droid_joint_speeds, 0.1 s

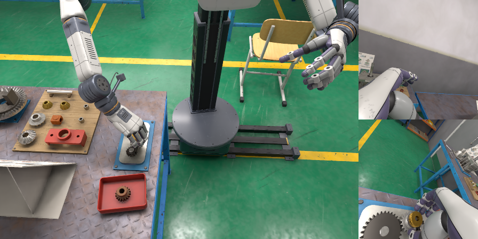R joints 62 73 -93 84 125 -38 -70, 491 -413 836, -1 -1 -100, 58 81 -1, 37, tips 15 21 124, 21 73 126, 4 73 126, -12 73 121, -27 75 109. L joints 42 22 -28 107 -123 48 -132, 602 -5 1184, 9 -89 -44, -93 8 -36, 96, tips 15 12 123, 21 -106 124, 4 -106 125, -13 -107 122, -28 -104 102. Torso joints 753. Base. Camera 1003 -337 1547, -62 10 -78, 15 99 0

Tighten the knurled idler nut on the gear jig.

[0.07, -0.59, 0.24, -0.91, -0.10, -1.63, -1.66, 0.61, 0.000, 0.000, 0.000, 0.000, 0.000, 0.000, 0.000, 0.000, 0.000, 0.000, 0.000, 0.000, 0.000, 0.000, 0.000, 0.00, 0.00, 0.00, 0.00, 0.00, 0.00, 0.00, 0.00, 0.000, 0.000, 0.000, 0.000, 0.000, 0.000, 0.000, 0.000, 0.000, 0.000, 0.000, 0.000, 0.000, 0.000, 0.000, 0.000, 0.000, 0.000, 0.00]
